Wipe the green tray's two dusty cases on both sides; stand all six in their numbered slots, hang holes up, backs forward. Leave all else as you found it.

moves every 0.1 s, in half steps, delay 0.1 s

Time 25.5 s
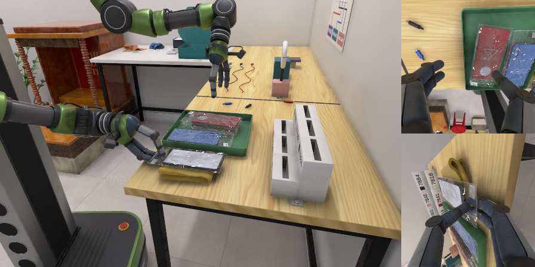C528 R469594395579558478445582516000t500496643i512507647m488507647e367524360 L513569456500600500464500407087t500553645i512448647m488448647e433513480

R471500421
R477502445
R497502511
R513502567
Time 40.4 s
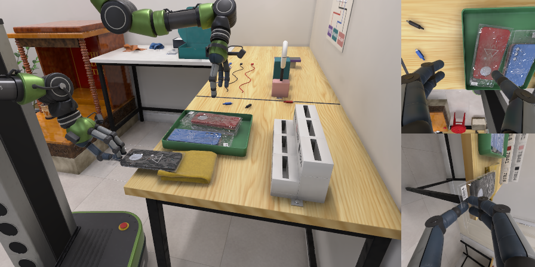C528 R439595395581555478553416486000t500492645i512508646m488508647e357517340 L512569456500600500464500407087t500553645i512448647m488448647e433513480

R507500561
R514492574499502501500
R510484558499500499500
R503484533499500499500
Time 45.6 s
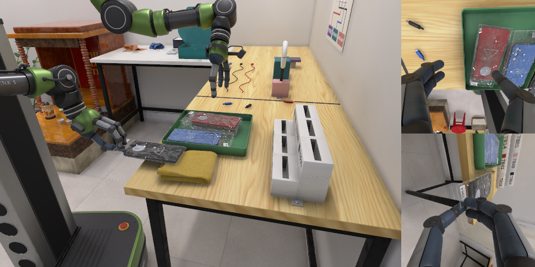C528 R440591404582553477551415486000t500490645i512501639m488502639e364520343 L513569456500600500464500407087t500553645i512448647m488448647e433513480

R484416504500494500500
R487402501497488497500
R496400496493474493500
R505406493489462488500
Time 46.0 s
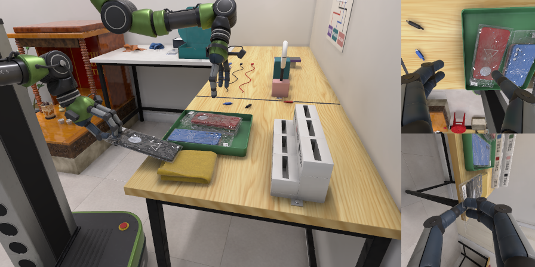C528 R438580405582553480552415487000t500490645i512502639m488502639e363518339 L513569456500600500464500407087t500553645i512448647m488448647e433513480

R516416488484450482500
R525424486478440479500
R532432482473430476500
R539438481470426473500
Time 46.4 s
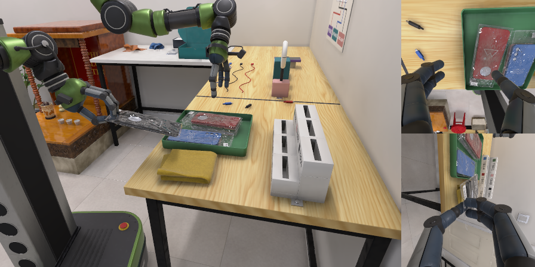C528 R441566404589546498546411507000t500491645i512502639m488502639e357513331 L513569456500600500464500407087t500553645i512448647m488448647e433513480

R543446479466426472500
R545452481463428471500
R546458479459430473500
R551462478456432473500
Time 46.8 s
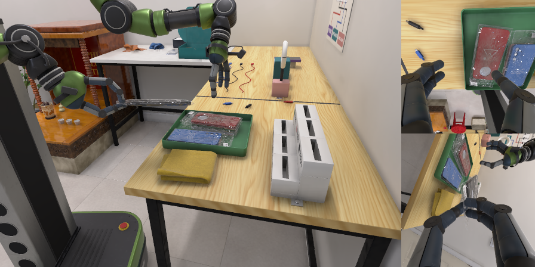C528 R448556401589536529524410537000t500491645i512502639m488502639e337507337 L513569456500600500464500407087t500553645i512448647m488448647e433513480

R553464475453434472500
R561464474446434471500
R565466470440434470500
R569466469433434469500
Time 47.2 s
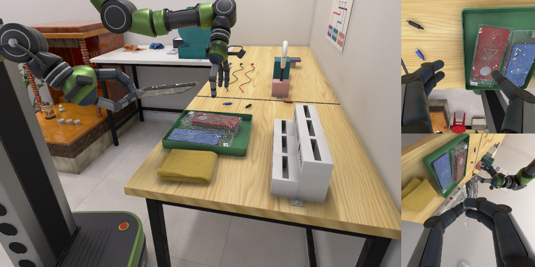C528 R457550398578534552492422562000t500491645i512502639m488502639e327509363 L513569456500600500464500407087t500553645i512448647m488448647e433513480

R569468469429438470500
R569470472425442471500
R568472473421446472500
R568474476419452474500
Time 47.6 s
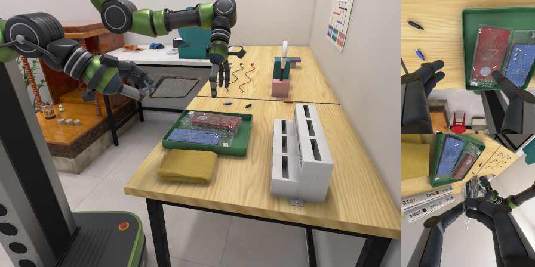C528 R468545394563545563455454577000t500491645i512501639m488502639e339517376 L513569456500600500464500407087t500553645i512448647m488448647e433513480

R566476477416456474500
R566478480415460475500
R565478482412464478500
R562478482412470478500
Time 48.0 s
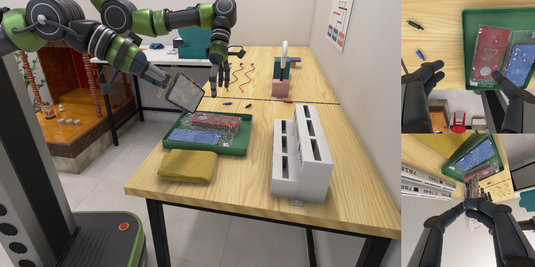C528 R479542390555564553431499573000t500491645i512502639m488502639e351522374 L513569456500600500464500407087t500553645i512448647m488448647e433513480

R557480486412474478500
R553484487413476479500
R547484489415480481500
R543486491419482482500
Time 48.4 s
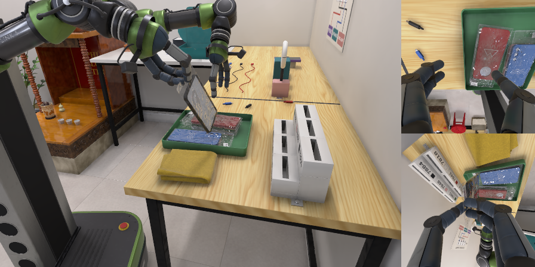C528 R490539386557578526423539550000t500491645i512502639m488502639e361524372 L513569456500600500464500407087t500553645i512448647m488448647e433513480

R537488493429486484500
R530492494441490486500
R521494497455492490500
R511496498
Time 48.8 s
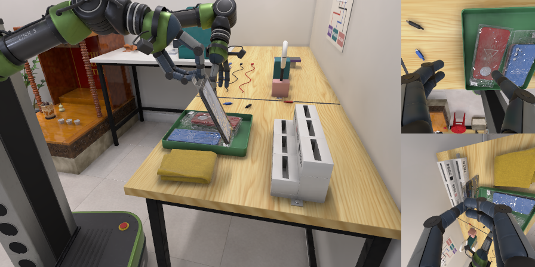C528 R497538384563578497424562521000t500491645i512502639m488502639e366525371 L513569456500600500464500407087t500553645i512448647m488448647e433513480

hold
R499498499496500498500
hold
hold
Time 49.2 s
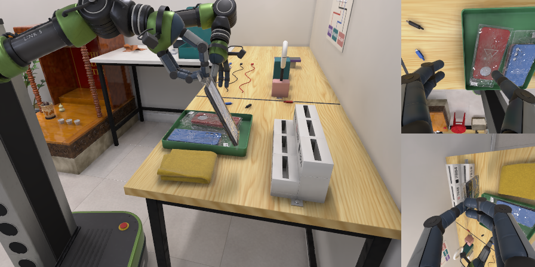C528 R498537383565576489425565512000t500491645i512502639m488502639e367526370 L513569456500600500464500407087t500553645i512448647m488448647e433513480

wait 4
R497498500
hold
hold
R519490494501502504500
R542482486501504510500
R570470476504506516500 L496500493499498499500
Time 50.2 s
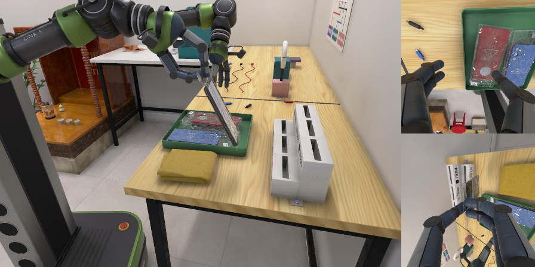C528 R499537383564576489425565513000t500491645i512502639m488502639e368526371 L513569456500600500464500407087t500553645i512448647m488448647e433513480

R592464470505506520500 L495500486500496497500
R609458465506508524500 L494500476500496497500
R619454461505508526500 L491500470
R626452457506506527500 L490500466
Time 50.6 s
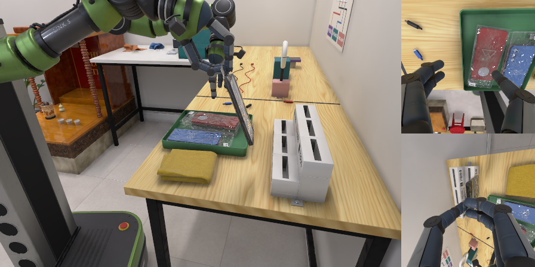C528 R513532379555582489419557517000t500491645i512502639m488502639e387526375 L512569454501600500465501406087t500553645i512448647m488448647e431513479

R628452456506506527500 L488498463
R628458456506504524500 L488496460
R622464459505504523500 L486496461499502501500
R609474462505504520500 L488496463
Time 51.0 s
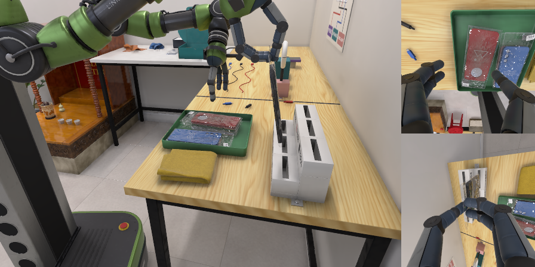C528 R534526372542590490412543522000t500491645i512502639m488502639e417519376 L511569449502600500466501406087t500553645i512448647m488448647e430514477

R595482467504502516500 L487498465500502503500
R572500478 L489498470
R550512484 L490498477
R526514493500500500500 L492496485
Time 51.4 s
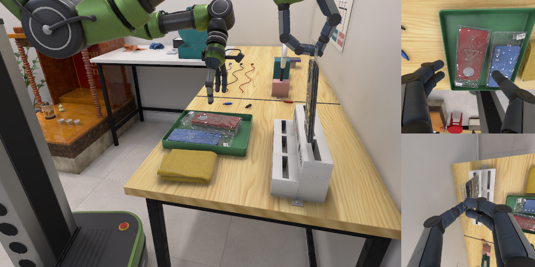C528 R551523366532594492409533524000t500491645i512502639m488502639e436509374 L509569442500600500465500406087t500553645i512448647m488448647e430514475

hold
hold
hold
hold
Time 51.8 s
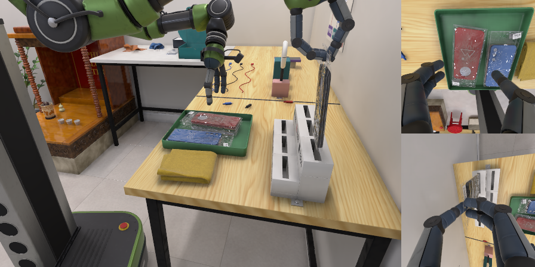C528 R554525365531595492408532524000t500491645i512502639m488502639e438507374 L508569441500600500465500406087t500553645i512448647m488448647e429514475

hold
R507502499501500504500 L499522501500502500500
R514504498502502509500 L498544504500504500500
R520506498502502511500 L500568506
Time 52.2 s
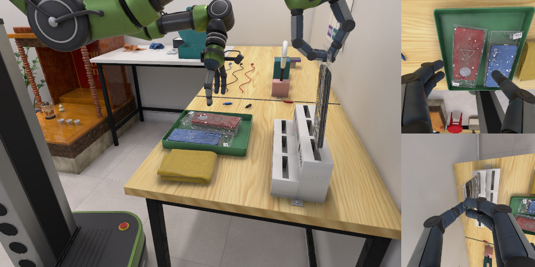C528 R555526365530595492408531524000t500491645i512502639m488502639e439507374 L508571441500600500464500407087t500553645i512448647m488448647e430514475

R520508498502502511500 L500580506500504500500
R516510499501500510500 L498578504
R507512499 L498566504
R500516500 L497548503
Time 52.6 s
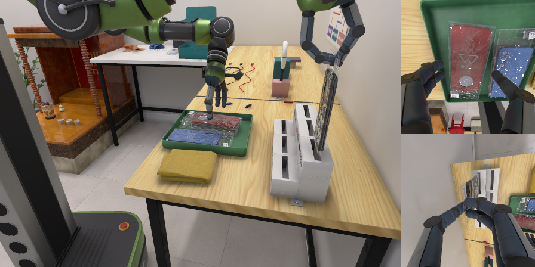C528 R558527364524597493407525525000t500491645i512502639m488502639e444502373 L509583441500600500462500407087t500553645i512448647m488448647e431513475

R497518500 L497534503
R497518500
R497516500 L499508501
R499510501
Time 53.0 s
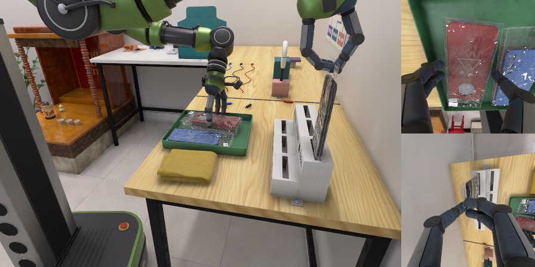C528 R558531364523597493406525525000t500491645i512502639m488502639e444502373 L509589442500600500462500407087t500553645i512448647m488448647e433512474

hold
L497498500
hold
hold
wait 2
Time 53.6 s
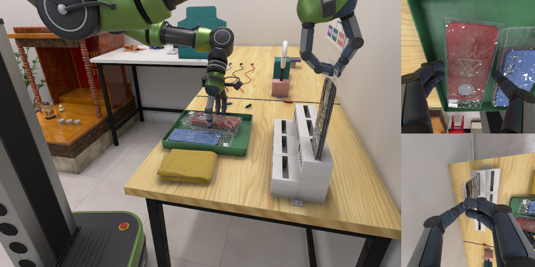C528 R558532364524597493406525525000t500491645i512502639m488502639e444502373 L509589442500600500462500407087t500553645i512448647m488448647e433512474

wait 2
R496500501 Lt500491500i500508500m500508500
R496506501 Lt500488500i500511500m500512500
R496512501 Lt500494500i500505500m500505500
R497518500 Lt500498500i500501500m500501500
R497520500 Lt500496500i500501500m500501500
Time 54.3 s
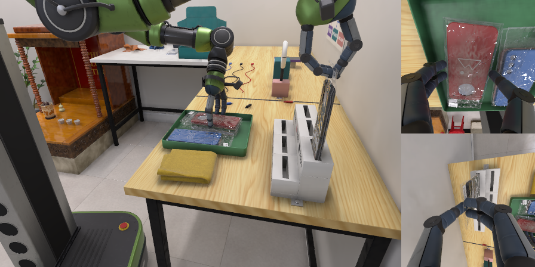C528 R558533364524597493406525525000t500491645i512502639m488502639e444503373 L509589442500600500462500407078t500548645i512453647m488453647e433512474

R497522500
R499520501 Lt500493500i500505500m500505500
R499516501
L499498501i500506500m500506500
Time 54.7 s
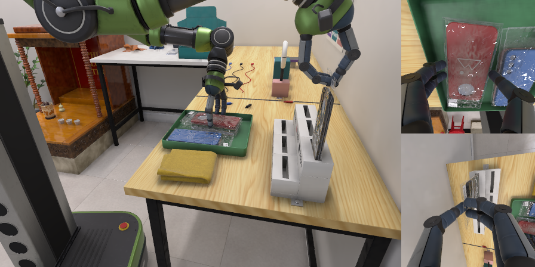C528 R558537364523597493406525525000t500491645i512502639m488502639e443503373 L509589441500600500462500407077t500547645i512452647m488453647e433512474

L499496501
hold
hold
Lt500492500i500506500m500506500
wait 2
Rt500512495i500493497m500493497 L497492500
Rt500499500i500499500m500499500 L497484500
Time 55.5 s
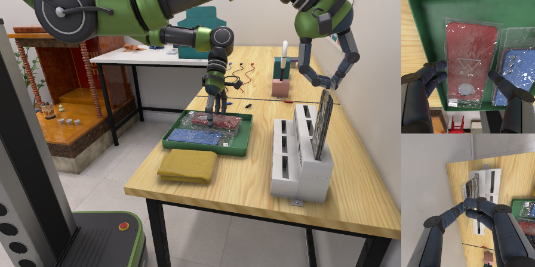C528 R558538364524597493406525525000t500491645i512502639m488502639e443503373 L509589442500600500462500407076t500546645i512453647m488453647e433512474

Rt500498500i500501500m500501500 L497468500500498500500
Rt500497500i500503500m500503500 L496452498499492499500
R496496501t500498499i500504500m500504500 L497434494499474499500
R494492500t500490500i500512503m500511503 L498424491497458497500
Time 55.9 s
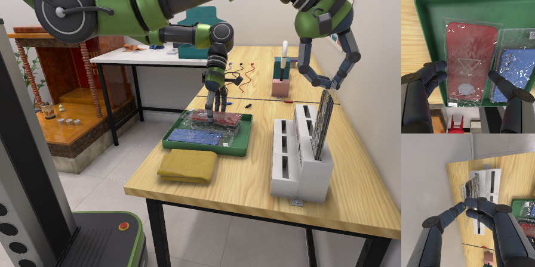C528 R558538364524597493406525525000t500487645i512503639m488503639e443503373 L509585441500600500464500407076t500546645i512453647m488453647e431513475

R491478502t500487500i500517505m500517505 L498420489497446497500
R484462504503502500500i500515506m500516506 L496426487494442497500
R465450513511506501500i500511504m500512504 L498436486492440497500
R444448522524510502500i500507502 L498444486487440498500
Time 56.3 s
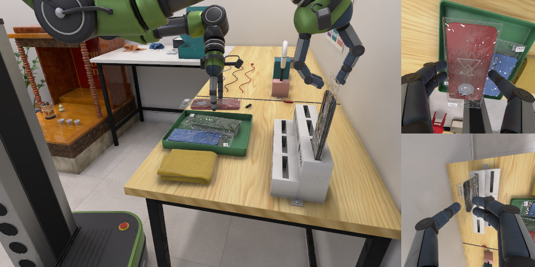C528 R557535365524597493406525525024t500476645i512518644m488518644e443504374 L509573440502600499489499401076t500546645i512453647m488453647e425517476

R421458532539518505500i500504501m500504501 L498454489486440499500
R401472539552528507500 L498458489483440499500
R386490547566536510500 L498464489479442500500
R377506553576542512500 L498468489475442499500
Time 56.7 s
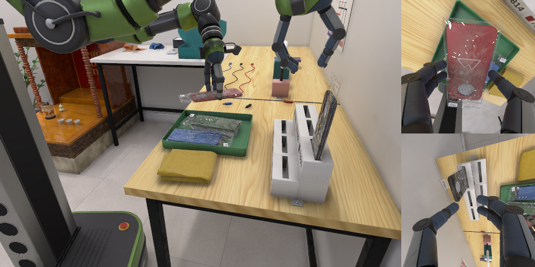C528 R546528369522597509409518537033t500474645i512524646m488524646e437508373 L509564437504600493524492403076t500546645i512453647m488453647e418520477

R371520558580544513500 L498472489472444499500
R368530561583548516500i500501500 L498476489469446499500
R370538562584550518500 L496480490467448500500
R374546561584550521500 L498484491466448498500
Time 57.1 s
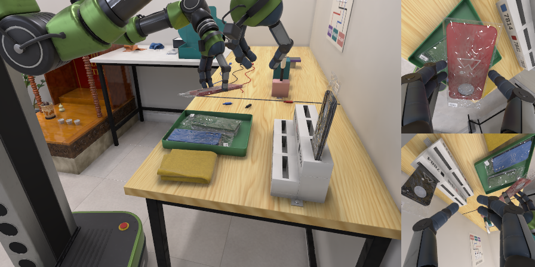C528 R526530379524587544421491561033t500474645i512524646m488524646e421517371 L509560435508598480553478418076t500546645i512453647m488453647e411522479

R381550560583552522500 L498488491463450498500
R387552557580552525500 L498490491462452497500
R397552553577550525500 L498492491462456497500
R409550548571546524500 L496494493465462497500
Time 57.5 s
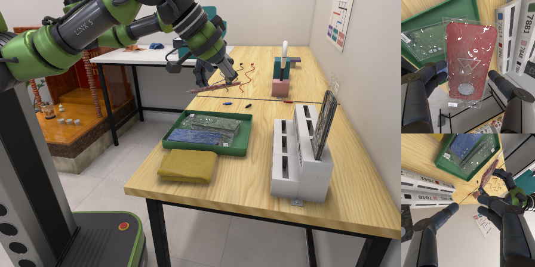C528 R507538390533562571444452568034t500474645i512525646m488524646e398525372 L509557433517592464574464443076t500546645i512453647m488453647e403525480

R425544542561540523500 L496496493468468497500
R442536534550532519500 L496496493473474497500
R462524524532522514500
L497498497492492500500
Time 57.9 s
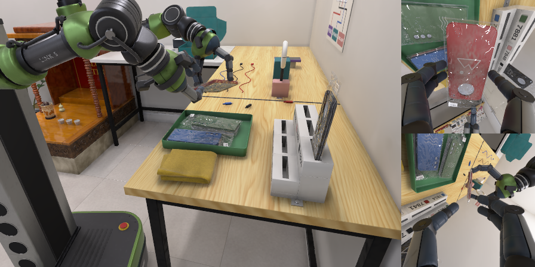C528 R494545398545539580467424555034t500474645i512525646m488524646e379527374 L509556431526583451582454466076t500546645i512453647m488453647e396526482

hold
R497502500503500500500
R497500500 L499500501
hold
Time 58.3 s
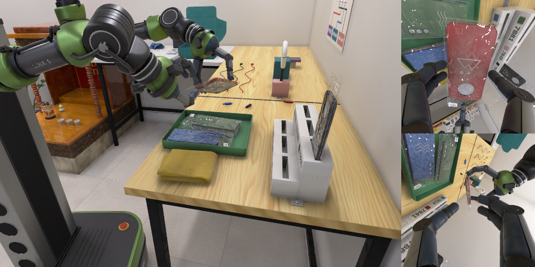C528 R492546399548535581472419551034t500474645i512525646m488524646e376526375 L509556431528581449583453471076t500546645i512453647m488453647e394526482

hold
R506504516t500504500i500496500m500496500
R517512530
R525518545t500504500m500496500
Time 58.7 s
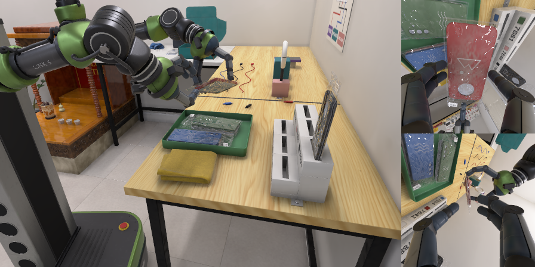C528 R493547400548534581472418551031t500476645i512523646m488523646e376526375 L509556431528581449583453471076t500546645i512453647m488453647e394526482

R526518549t500504500i500496500m500496500
R522514542t500504500i500496500m500496500
R514512530t500504500m500496500
R508506517t500504500i500496500m500496500
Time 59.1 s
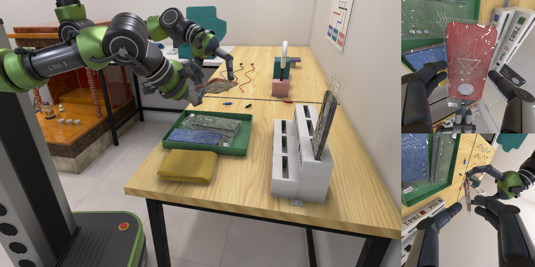C528 R497550407548534581472418551021t500481645i512519646m488518646e379527374 L509556431528581449583453471076t500546645i512453647m488453647e394526482

Rt500504500i500496500m500496500
Rt500504500i500496500m500496500
Rt500504500i500496500m500496500
Rt500504500i500496500m500496500
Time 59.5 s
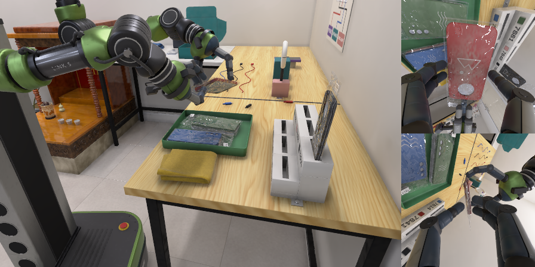C528 R498551409548534581472418551012t500485645i512515646m488514646e380527374 L509556431528581449583453471076t500546645i512453647m488453647e394526482

Rt500504500i500496500m500496500
Rt500504500i500496500m500496500
Rt500504500i500496500m500496500
Rt500504500i500496500m500496500
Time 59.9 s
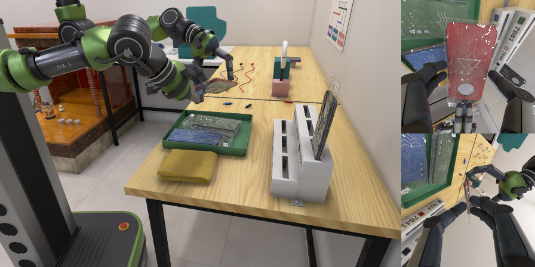C528 R498551409548534581472418551003t500490645i512510646m488510646e380527374 L509556431528581449583453471076t500546645i512453647m488453647e394526482

Rt500504500i500496500m500496500
Ri500496500m500496500
Rt500505497i500497498m500496498
Rt500516490i500488494m500487493 Lt500496500i500503500m500503500
Rt500526483i500481489m500479488 Lt500501500i500500501m500500501
Rt500527482i500479488m500478487 Lt500502500i500498500m500498500
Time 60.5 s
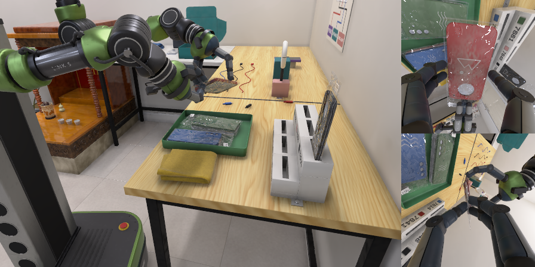C528 R498551409548534581472418551000t500493645i512507646m488507646e380527374 L509556431528581449583453471076t500546645i512453647m488453647e394526482

Lt500503500i500497500m500497500
Rt500525484 Lt500506500i500495500m500495500
Rm500478487 Li500496500m500496500
hold
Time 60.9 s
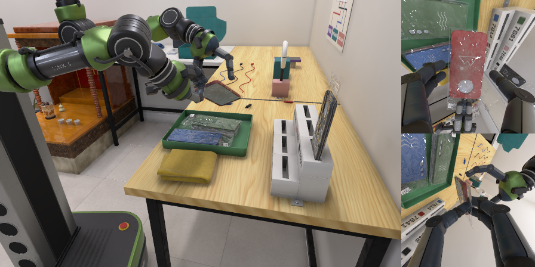C528 R498551409548534581472418551000t500495643i512506645m488506646e380527374 L509556431528581449583453471082t500549645i512450647m488450647e394526482

hold
L496496501
L496492504
R497496500 L492480512
R497496500497500500500 L486466523504502499500
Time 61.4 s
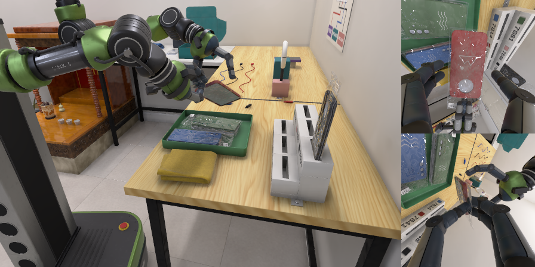C528 R498551409548534581472418551000t500495643i512506645m488506646e380527374 L509556431528581449583453471087t500553645i512448647m488448647e394526482

R495490494487500498500t500524485i500478488m500477487 L486460532510510499500
R491484490471498494500 L486464538517518501500
R487476482454496491500 L491476538524528502500
R483470475437496487500 L497488538531536501500
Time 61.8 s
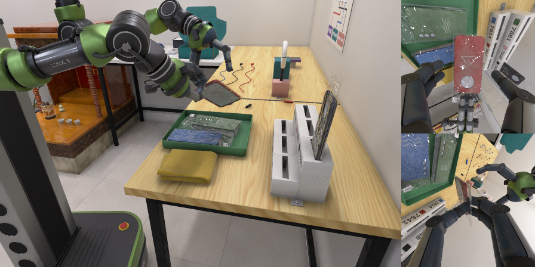C528 R497550408548539579471422556000t500495643i512506645m488506646e380527374 L507551436526584452582454465087t500553645i512448647m488448647e394526483

R479468471423494484500 L501502537537544502500
R475466466413494482500 L504514537538550500500
R472466463409492480500 L505522536540556499500
R471470462408490479500 L507528534540562499500
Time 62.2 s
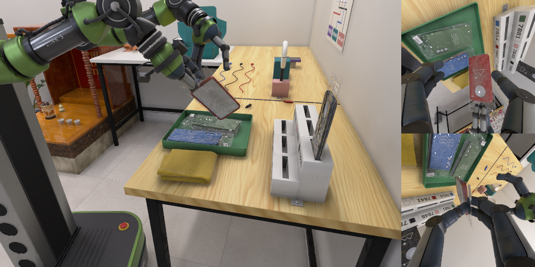C528 R495546403549564559464453580000t500495643i512506645m488506646e378527374 L507551442516592464571464440087t500553645i512448647m488448647e402525482

R469478460406486477500 L511534533538568500500
R469488460405484479500 L513538532535570500500
R469500460406482480500 L513542532531572499500
R470510465407478482500 L511544530528574498500
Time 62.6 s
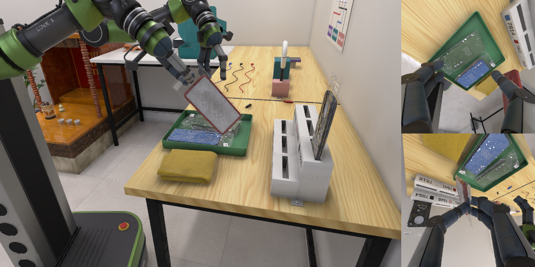C528 R490543396555580524455504589000t500495643i512506645m488506646e374526371 L509557448506598481543480412087t500553645i512448647m488448647e413522482

R472522469409474480500 L512544527524574500500
R471532475412468481500 L512544525518572499500
R474544480419462479500t500523486 L510542523514568501500
R478554488429454478500 L509538522511564501500
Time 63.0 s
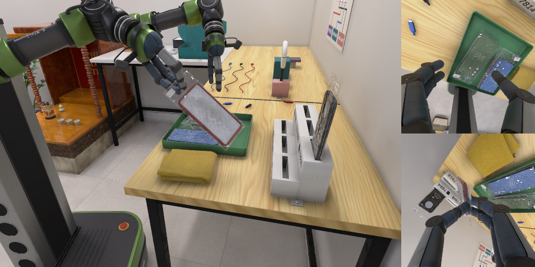C528 R486546390562578490447551567000t500495643i512506645m488506646e367525366 L511564453502600494503494400087t500553645i512448647m488448647e423518481

R481558491439454480500 L508534517508556500500
R481558488446458482500 L505528514507546502500
R482548489458470487500 L504520510504534502500
hold
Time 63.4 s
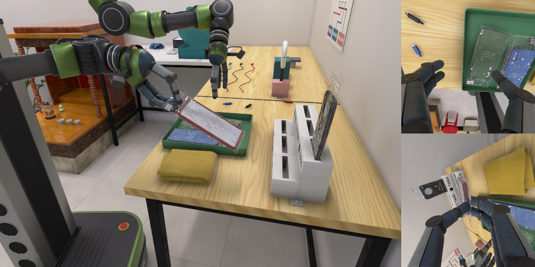C528 R483554387574564479442576529000t500495643i512506645m488506646e358523360 L512571456501600499470499405087t500553645i512448647m488448647e431514481

R493514498489492497500
hold
R497500500499498499500
hold
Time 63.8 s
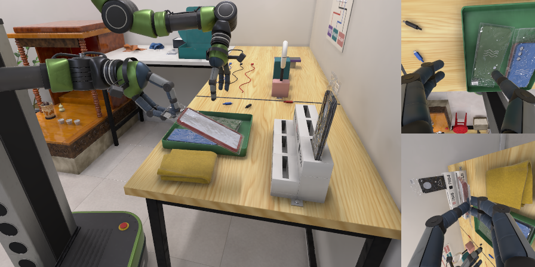C528 R482558386578559478443581516000t500495643i512506645m488506646e355522359 L513572457500600500462500408087t500553645i512448647m488448647e433512480

hold
hold
R486524502
R473552506
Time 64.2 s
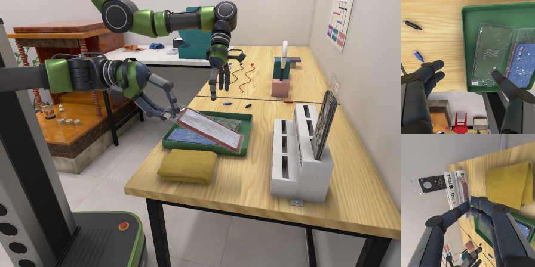C528 R482558386578559478443581515000t500495643i512506645m488506646e355522359 L513572457500600500462500408087t500553645i512448647m488448647e433512480

R456586511t500523487i500478487m500476486
R447606513
R446622515
R450626513
